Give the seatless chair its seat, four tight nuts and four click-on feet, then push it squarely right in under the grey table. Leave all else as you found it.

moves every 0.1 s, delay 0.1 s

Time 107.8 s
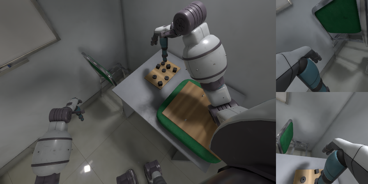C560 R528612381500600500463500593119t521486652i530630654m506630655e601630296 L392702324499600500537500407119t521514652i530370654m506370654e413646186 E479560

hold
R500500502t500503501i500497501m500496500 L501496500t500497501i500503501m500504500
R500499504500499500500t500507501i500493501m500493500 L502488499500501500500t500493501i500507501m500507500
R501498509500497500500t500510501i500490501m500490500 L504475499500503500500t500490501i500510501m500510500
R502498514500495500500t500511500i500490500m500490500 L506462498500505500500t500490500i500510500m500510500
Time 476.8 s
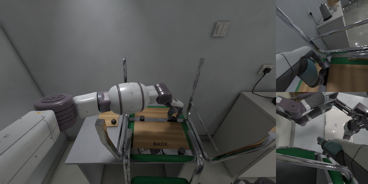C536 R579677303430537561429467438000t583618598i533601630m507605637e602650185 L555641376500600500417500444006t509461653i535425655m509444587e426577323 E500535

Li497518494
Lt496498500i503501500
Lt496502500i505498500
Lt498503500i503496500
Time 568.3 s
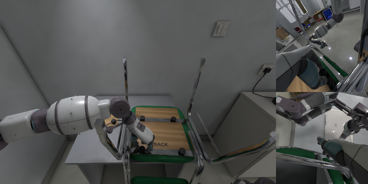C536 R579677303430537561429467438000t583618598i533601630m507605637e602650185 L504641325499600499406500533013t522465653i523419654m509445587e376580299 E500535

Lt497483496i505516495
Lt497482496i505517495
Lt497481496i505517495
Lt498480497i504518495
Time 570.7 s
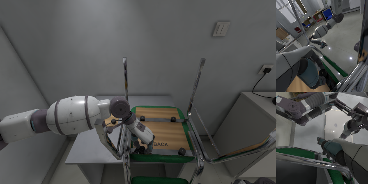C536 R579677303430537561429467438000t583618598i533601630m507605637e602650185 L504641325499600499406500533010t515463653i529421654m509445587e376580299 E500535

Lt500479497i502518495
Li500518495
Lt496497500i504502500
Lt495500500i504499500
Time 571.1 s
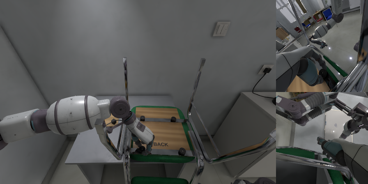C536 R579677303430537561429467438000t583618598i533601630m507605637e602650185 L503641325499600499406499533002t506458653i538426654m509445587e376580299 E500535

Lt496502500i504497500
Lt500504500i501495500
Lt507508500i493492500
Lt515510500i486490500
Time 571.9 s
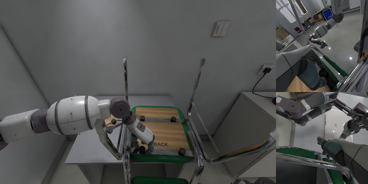C536 R579677303430537561429467438000t583618598i533601630m507605637e602650185 L504641325499600499406500533019t520469653i525414654m509445587e376580299 E500535

Lt502482496i502517496
Lt498484496i502516496
Lt497484496i503516496
Lt497483496i505517495
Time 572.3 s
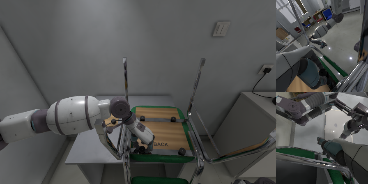C536 R579677303430537561429467438000t583618598i533601630m507605637e602650185 L504641325499600499406500533012t521465653i524419654m509445587e376580299 E500535

Lt496482496i506517495
Lt496480496i505518495
Lt497479496i504518495
Lt499479497i502519495
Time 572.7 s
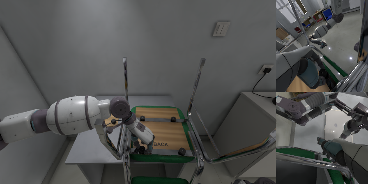C536 R579677303430537561429467438000t583618598i533601630m507605637e602650185 L504641325499600499406500533011t514464653i531421654m509445587e376580299 E500535

Lt501479497i500519495
Lt504480497
Lt497499500i504500500
Lt496502500i505497500
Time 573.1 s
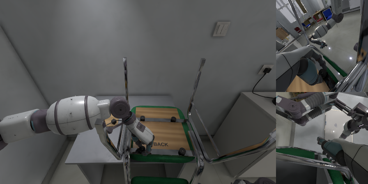C536 R579677303430537561429467438000t583618598i533601630m507605637e602650185 L503641325499600499406499533000t504457653i539427654m509445587e376580299 E500535

Lt498504500i504496500
Lt503507500i497493500
Lt512510500i489491500
Lt517509500i483491500
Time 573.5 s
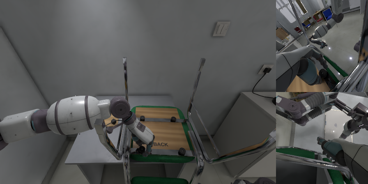C536 R579677303430537561429467438000t583618598i533601630m507605637e602650185 L504641325499600499406499533006t503461653i542423654m509445587e376580299 E500535

Lt515505500i485496500
Lt509497499i492504499
Lt505488498i498513498
Lt503482496i502517496
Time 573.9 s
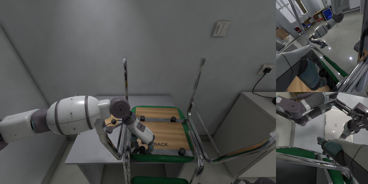C536 R579677303430537561429467438000t583618598i533601630m507605637e602650185 L504641325499600499406500533017t521468653i524416654m509445587e376580299 E500535

Lt498484496i502516496
Li503516496
Lt497484496i504516495
Lt497483496i505516495
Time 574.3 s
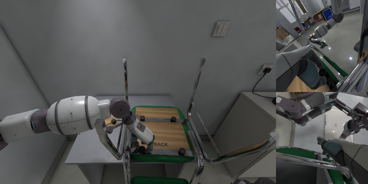C536 R579677303430537561429467438000t583618598i533601630m507605637e602650185 L504641325499600499406500533012t520464652i524420654m509445587e376580299 E500535

Lt497482496i505517495
Lt498481497i505517495
Lt499480497i503518495
Lt501480498i501518496
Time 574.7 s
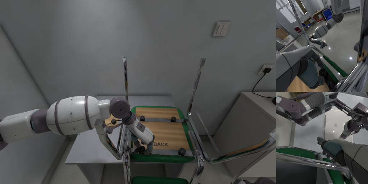C536 R579677303430537561429467438000t583618598i533601630m507605637e602650185 L504641325499600499406500533008t511462652i532422654m509445587e376580299 E500535

Lt503481498i499517496
Lt496498500i504502500
Lt495501500i505498500
Lt496503500i504496500
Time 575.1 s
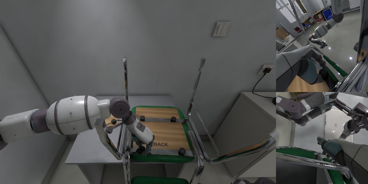C536 R579677303430537561429467438000t583618598i533601630m507605637e602650185 L503641325499600499406499533000t504457653i539428655m509445587e376580299 E500535

Lt501506500i500494500
Lt509509500i492491500
Lt516510500i485491500
Lt517508500i483493500
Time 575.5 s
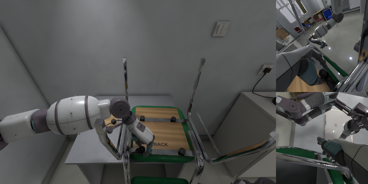C536 R579677303430537561429467438000t583618598i533601630m507605637e602650185 L504641325499600499406499533009t505462653i540421655m509445587e376580299 E500535

Lt512501499i489500499
Lt506491498i496510498
Lt503483497i501517497
Lt498483496i502517496
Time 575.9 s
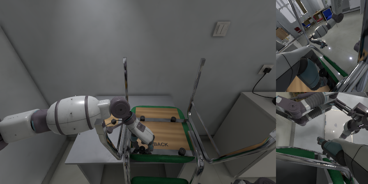C536 R579677303430537561429467438000t583618598i533601630m507605637e602650185 L504641325499600499406500533015t522466652i523418654m509445587e376580299 E500535

Li503516496
Lt498484496i504516495
Lt497483496i505516495
Lt497482496i505517495
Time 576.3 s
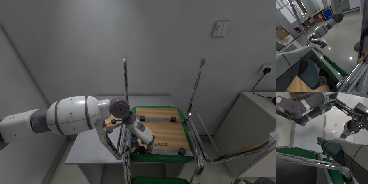C536 R579677303430537561429467438000t583618598i533601630m507605637e602650185 L504641325499600499406500533012t519464653i525420654m509445587e376580299 E500535

Lt497481496i505517495
Lt498480497i504518495
Lt499479497i502518495
Lt502479497i500518495
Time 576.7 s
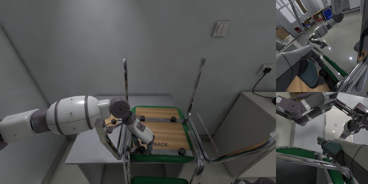C536 R579677303430537561429467438000t583618598i533601630m507605637e602650185 L504641325499600499406499533009t512462653i533422654m509445587e376580299 E500535

Lt496496500i504503500
Lt496499500i504500500
Lt495502500i504497500
Lt498503500i501496500
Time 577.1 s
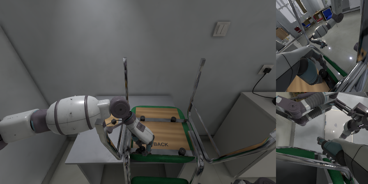C536 R579677303430537561429467438000t583618598i533601630m507605637e602650185 L504641325499600499406499533002t503458653i541426654m509445587e376580299 E500535

Lt506507500i495492500
Lt514509500i487491500
Lt518509500i483492500
Lt514504500i487497500
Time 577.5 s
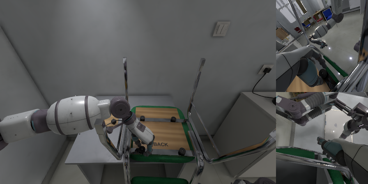C536 R579677303430537561429467438000t583618598i533601630m507605637e602650185 L504641325499600499406499533012t508464653i536418654m509445587e376580299 E500535

Lt508495499i494506499
Lt504486497i499514497
Lt502482496i501517496
Lt498483496i502517496
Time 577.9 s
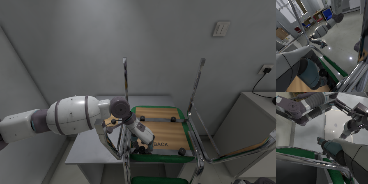C536 R579677303430537561429467438000t583618598i533601630m507605637e602650185 L504641325499600499406500533014t522466653i524418654m509445587e376580299 E500535

Li504517496
Lt497483496i505517496
Lt497482496i506517495
Lt497480496i505518495
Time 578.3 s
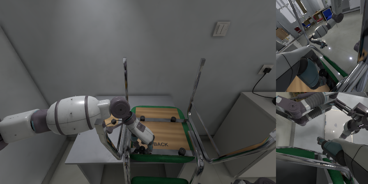C536 R579677303430537561429467438000t583618598i533601630m507605637e602650185 L504641325499600499406500533012t517465653i527420654m509445587e376580299 E500535

Lt498479497i504518495
Lt500480497i502518495
Lt503480497i500518495
Lt505481497i498517495
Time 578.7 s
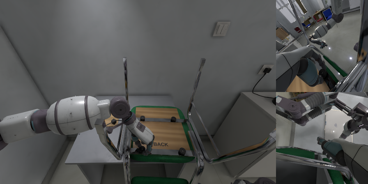C536 R579677303430537561429467438000t583618598i533601630m507605637e602650185 L504641325499600499406499533003t507458653i537425654m509445587e376580299 E500535

Lt497499500i503500500
Lt495503500i504497500
Lt496504500i503496500
Lt502507500i499493500
